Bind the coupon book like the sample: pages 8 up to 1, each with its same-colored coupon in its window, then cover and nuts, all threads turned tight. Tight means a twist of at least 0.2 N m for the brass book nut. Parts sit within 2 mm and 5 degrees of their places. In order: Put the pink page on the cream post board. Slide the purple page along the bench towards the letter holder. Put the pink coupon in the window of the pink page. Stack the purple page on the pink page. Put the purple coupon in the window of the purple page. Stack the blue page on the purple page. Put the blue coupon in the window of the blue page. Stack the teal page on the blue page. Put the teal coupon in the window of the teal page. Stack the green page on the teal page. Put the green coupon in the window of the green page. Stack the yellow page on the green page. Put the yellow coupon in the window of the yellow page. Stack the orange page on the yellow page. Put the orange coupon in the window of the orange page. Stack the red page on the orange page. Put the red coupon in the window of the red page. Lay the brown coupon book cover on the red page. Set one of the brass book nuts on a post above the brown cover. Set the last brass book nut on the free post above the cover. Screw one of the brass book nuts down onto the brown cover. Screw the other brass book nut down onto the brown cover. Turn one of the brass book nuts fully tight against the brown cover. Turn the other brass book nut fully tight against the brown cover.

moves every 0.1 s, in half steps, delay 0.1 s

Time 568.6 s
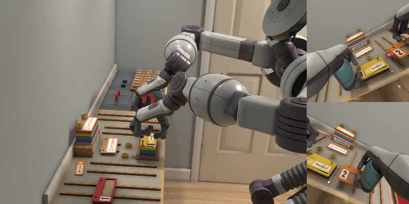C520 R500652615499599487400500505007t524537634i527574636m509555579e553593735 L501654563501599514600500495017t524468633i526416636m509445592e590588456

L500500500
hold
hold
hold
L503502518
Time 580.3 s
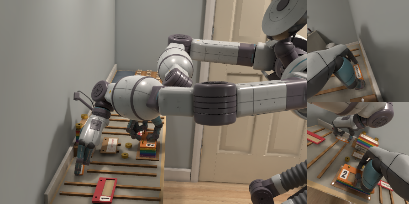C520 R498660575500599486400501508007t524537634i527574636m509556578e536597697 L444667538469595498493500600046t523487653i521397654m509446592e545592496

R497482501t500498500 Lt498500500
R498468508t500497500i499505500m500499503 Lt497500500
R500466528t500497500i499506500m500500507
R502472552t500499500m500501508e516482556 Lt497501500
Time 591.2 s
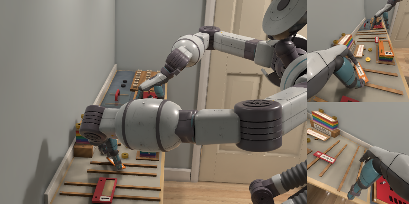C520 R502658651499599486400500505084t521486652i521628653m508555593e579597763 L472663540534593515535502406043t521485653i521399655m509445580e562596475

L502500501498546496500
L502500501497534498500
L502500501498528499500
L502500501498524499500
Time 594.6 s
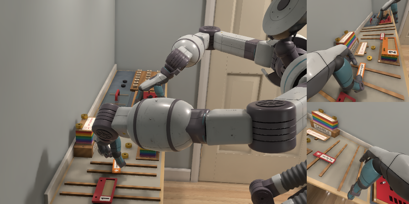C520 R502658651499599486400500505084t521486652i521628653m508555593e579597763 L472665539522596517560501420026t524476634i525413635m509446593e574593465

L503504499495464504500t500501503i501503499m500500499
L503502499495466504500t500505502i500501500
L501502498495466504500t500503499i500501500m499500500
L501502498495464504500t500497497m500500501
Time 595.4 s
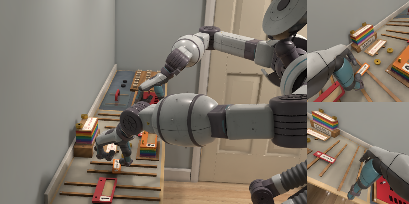C520 R502658651499599486400500505084t521486652i521628653m508555593e579598763 L473666539507598518592500461020t524471633i525416635m509446593e586587458

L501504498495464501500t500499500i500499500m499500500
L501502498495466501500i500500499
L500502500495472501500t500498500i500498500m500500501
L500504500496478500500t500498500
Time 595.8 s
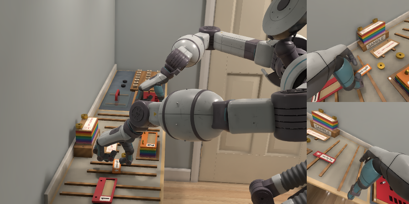C520 R502658651499599486400500505084t521486652i521628653m508555593e579597763 L473667539502599515599500485018t524469633i526417635m508446593e587583458

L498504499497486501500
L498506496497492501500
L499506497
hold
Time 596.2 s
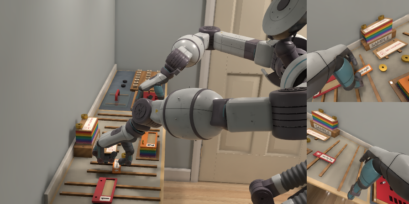C520 R502658651499599486400500505084t521486652i521628653m508555593e579597763 L472668538500599514600500495016t524467633i526416635m509446593e586582459

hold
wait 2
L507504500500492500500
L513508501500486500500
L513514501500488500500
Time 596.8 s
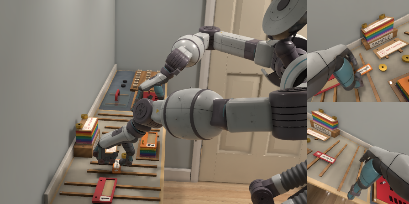C520 R502658651499599486400500505084t521486652i521628653m508555593e579597763 L473669538500599513600500499016t524467633i526416635m509446593e586582459

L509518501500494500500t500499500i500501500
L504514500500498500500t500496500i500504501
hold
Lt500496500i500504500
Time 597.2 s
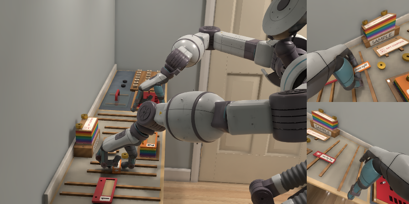C520 R502658651499599486400500505084t521486652i521628653m508555593e579597763 L475671538499599513600500503014t524466633i526418635m509446593e586583459

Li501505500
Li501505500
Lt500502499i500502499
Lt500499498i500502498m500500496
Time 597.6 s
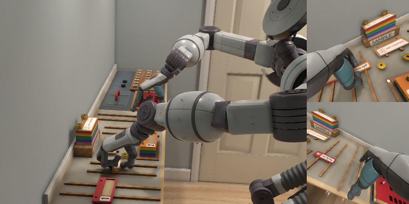C520 R502658651499599486400500505084t521486652i521628653m508555593e579597763 L475671538499599513600500503010t524464634i527422636m509446593e586583459

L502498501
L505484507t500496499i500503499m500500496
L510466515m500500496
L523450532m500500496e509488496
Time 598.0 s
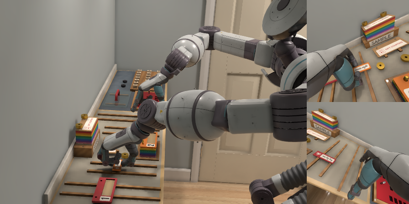C520 R502658651499599486400500505084t521486652i521628653m508555593e579598763 L476669539499599514600500503010t524464633i526422635m509446588e586583459

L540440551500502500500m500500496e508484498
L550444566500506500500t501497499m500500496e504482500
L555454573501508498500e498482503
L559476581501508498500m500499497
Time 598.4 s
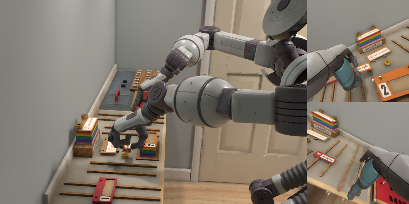C520 R502658651499599486400500505084t521486652i521628653m508555593e579598763 L486656553500599514600501499010t524464633i526422635m509445583e587579459

L562488585503508499500
L562500585503506499500
L558502580503504499500
L544512563501504498500e471496518
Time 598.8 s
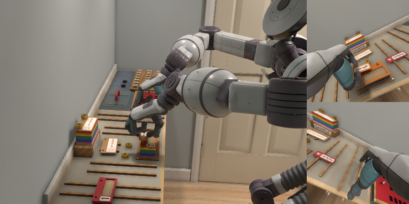C520 R502658651499599486400500505084t521486652i521628653m508555593e579597763 L498655569500599515600501495011t524464633i526422635m509445581e584576461

L530522543e475504515
L516524521e483508509
L506522506
L500512500
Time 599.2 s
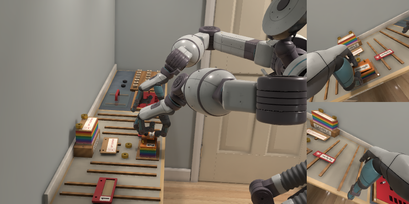C520 R502658651499599486400500505084t521486652i521628653m508555593e579597763 L503659577501599515600500494011t524464633i526422635m509445581e578577465

hold
hold
hold
hold
L500502500502490501500
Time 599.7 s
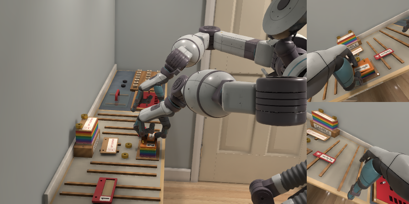C520 R502658651499599486400500505084t521486652i521628653m508555593e579597763 L504660577501599516600500494011t524464633i526422635m509445581e578577465

L501504503502482501500
L501504503500486500500
L499504502
L500504500
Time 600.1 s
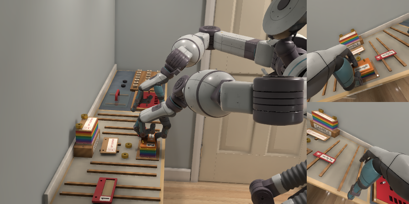C520 R502658651499599486400500505084t521486652i521628653m508555593e579597763 L504661578499599516600500503011t524464633i526422635m509445581e576577466

L501504498
hold
L502502497
L503502495
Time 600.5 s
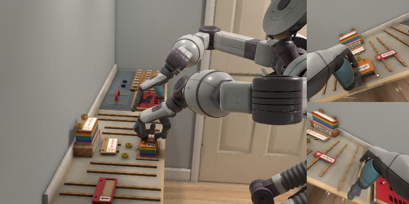C520 R502658651499599486400500505084t521486652i521628653m508555593e579597763 L504661578499599516600500503011t524464633i526422635m509445581e576577466

L503502495
L501504498
L499504502t500498499i500502499
Lt500499500i500501500
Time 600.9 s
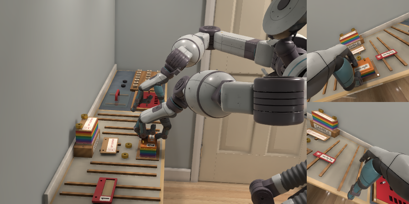C520 R502658651499599486400500505084t521486652i521628653m508555593e579597763 L504661577499599516600500503011t525464633i526422635m509445581e577577466

Lt500501500i500499500
hold
L497502501t500502500i500499500
L498488499i500498500
L499472495498502499500t500504501i499496501
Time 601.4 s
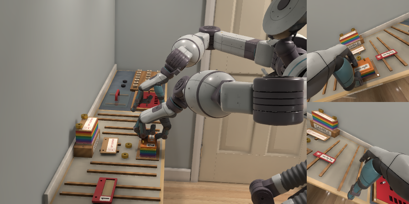C520 R502658651499599486400500505084t521486652i521628653m508555593e579597763 L504661577499599516600500503012t524465632i526421635m509445581e576577466

L497466477497506501500i499495500m500501504
L494474459497510501500t500501500m500501507
L492486447498510499500m500500507e548516465
L490494446498508499500t500499500m500500507
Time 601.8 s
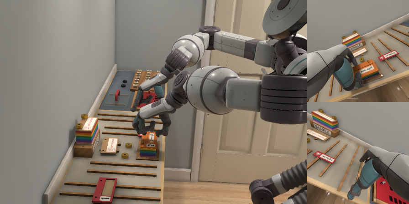C520 R502658651499599486400500505084t521486652i521628653m508555593e579597763 L503655572500599514600501499017t524468633i525416635m509446584e582575463

L491498456500506500500m500500505
L494496474
L498496487m500500502
hold
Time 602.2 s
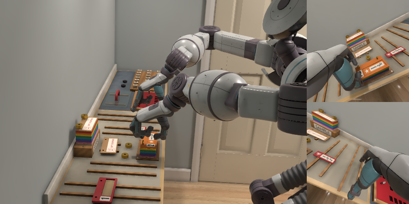C520 R502658651499599486400500505084t521486652i521628653m508555593e579597763 L501654563501599514600500494017t524468633i525416635m509446592e590579457

hold
hold
hold
L490502485t500497500i500503500
L478506466t500498499i500502499m500500499
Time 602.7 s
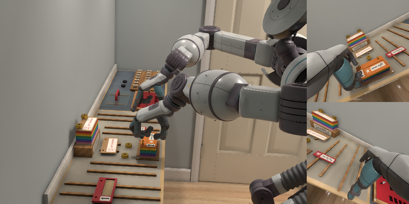C520 R502658651499599486400500505084t521486652i521628653m508555593e579597763 L501654562500599514600500494017t524468633i525416635m509446593e591579457

L463510444t500499500i500501500m500500501
L454514424t500501500i500501500m500500501
L448518414t500499500i500502500m500500499e524524486
L445520412t500499500i500501500m499500500
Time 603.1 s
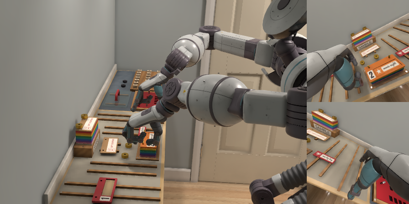C520 R502658651499599486400500505084t521486652i521628653m508555593e579597763 L494656551501599514600500494014t524466633i526418635m509446593e594581455

L444522410i500501500m500500499
L443518411m500500501
L443520411i500501500m501500500
L443522411500502500500i500500501m500500501
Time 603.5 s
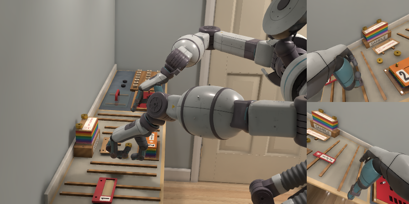C520 R502658651499599486400500505084t521486652i521628653m508555593e579597763 L480661529501599514600500494012t524465633i526419635m508446593e598584452

L445520412e495510501
L447520416e492512502
L456518428e492510502
L467512446i500500499
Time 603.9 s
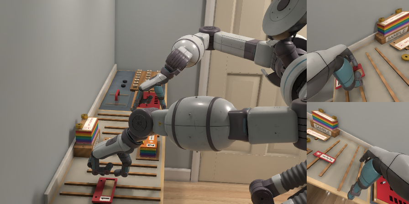C520 R502659651499599486400500505084t521486652i521628653m508555593e579598763 L470665512501599514600500493012t524465633i526419636m508446593e596586453

L479508465
L486504480
L493502492
hold
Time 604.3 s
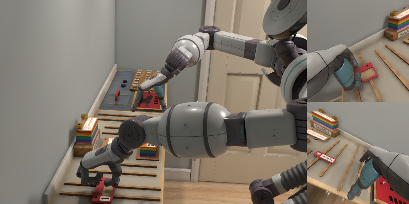C520 R502658651499599486400500505084t521486652i521628653m508555593e579597763 L464667503501599514600500494012t524465633i526419635m508446593e595586454

hold
L500500500
hold
hold
L502508501
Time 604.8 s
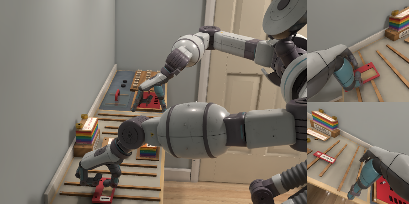C520 R502658651499599486400500505084t521486652i521628653m508555593e579597763 L464667503501599514600500494012t524465633i526419635m508446593e595586454

L503514499
L503516499
L500512500t500499500i500501500
L500506500t500495500i501504500
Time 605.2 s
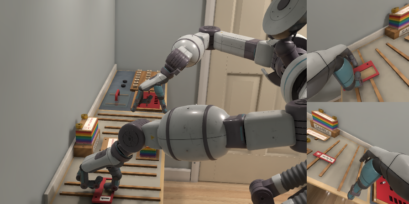C520 R502658651499599486400500505084t521486652i521628653m508555593e579597763 L465670503501599514600500494012t524465633i526419635m508446593e594587454

hold
Li501504500
Li500504500
Lt500502500i500501500
Lt500501499i500501499m500500499
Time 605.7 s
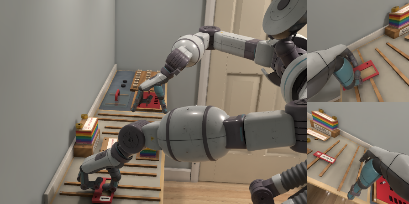C520 R502658651499599486400500505084t521486652i521628653m508555593e579597763 L465671503501599514600500494006t524461633i527423635m508446593e594587454

Lt500498498i500503498m500501496
L499498502t501493497i501507497
L504488509i501507498m500500496
L510474519m500500496
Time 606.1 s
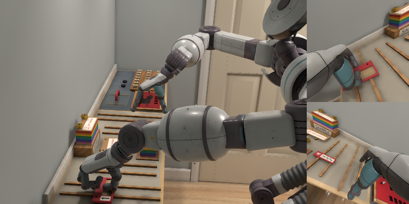C520 R502658651499599486400500505084t521486652i521628653m508555593e579597763 L465670504501599514600500494006t524462633i527424635m508446589e595587454

L522470545m500500496
L534470573498498499500m500500496
L538470589m500500496
L541470596e495488504
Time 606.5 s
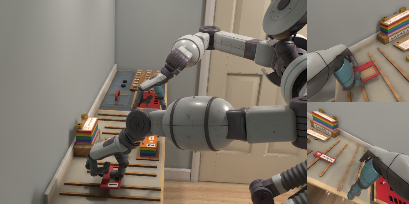C520 R502658651499599486400500505084t521486652i521628653m508555593e579597763 L471663518500599513600500495006t524462633i527425635m508446584e596584454

L543470597m500500496e493490505
L543470597e486490508
L542470599e482482511
L545478598m500499498
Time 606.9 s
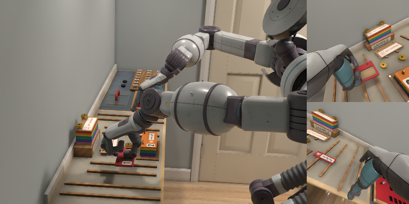C520 R502658651499599486400500505084t521486652i521628653m508555593e579597763 L479657537501599513600500495006t524462633i527425635m509446581e594582455

L544482600
L545490602
L543496601e455482529
L541500596
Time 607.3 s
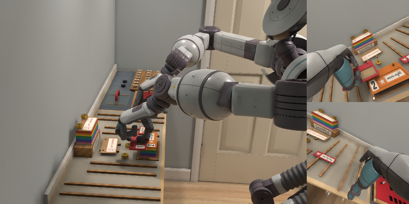C520 R502658651499599486400500505084t521486652i521628653m508555593e579598763 L490654561501599513600500495007t524462633i527425635m509445579e585576461

L535502578
L527502562
L519506539
L510510522
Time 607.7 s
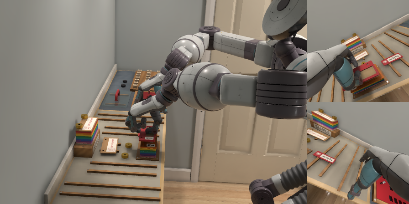C520 R502658651499599486400500505084t521486652i521628653m508555593e579598763 L496654575501599513600500494007t524462633i527425635m509445579e578573466

L505506507502500501500
L501502503
hold
hold
hold
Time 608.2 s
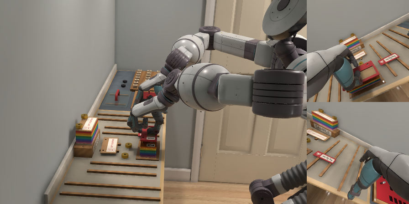C520 R502658651499599486400500505084t521486652i521628653m508555593e579598763 L497655577501599514600500494007t524462633i527425635m509445579e576573467

L498504496
L498506496501500503500
L498506499
L500504500
hold
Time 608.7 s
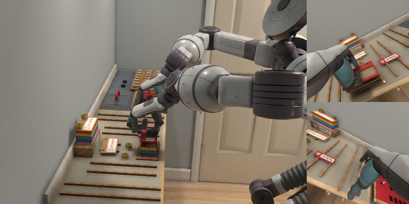C520 R502658651499599486400500505084t521486652i521628653m508555593e579598763 L497656576499599514600501494007t524462633i527425635m509445579e576574467

L503504499
L504504500
hold
L500504500
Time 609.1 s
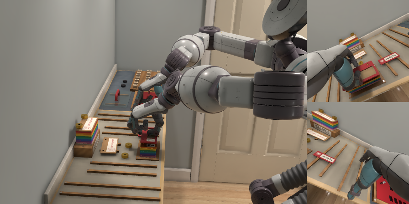C520 R502658651499599486400500505084t521486652i521628653m508555593e579598763 L497657576499599514600501494007t524462633i527425635m509445579e577574467

L498506499
hold
L498502499
hold
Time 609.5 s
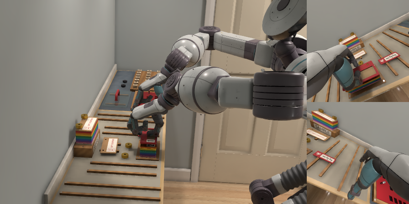C520 R502658651499599486400500505084t521486652i521628653m508555593e579598763 L497658576499599514600501494007t524462633i527425635m509445579e576574467

hold
L500508500
L500516500t500495498i501505497m500499500
L500514500t500498499i500502499m500499500
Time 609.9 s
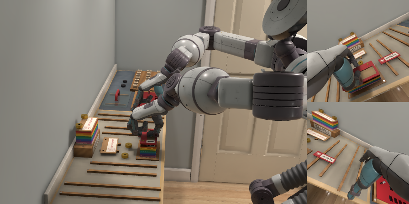C520 R502658651499599486400500505084t521486652i521628653m508555593e579598763 L497659576499599514600501494007t524462633i527425635m509445579e576575467

Lt500501500i500499500m500501500
Lm500501500
L502496501t500501500i500498500
L501484503t500503500i499496500m500500503
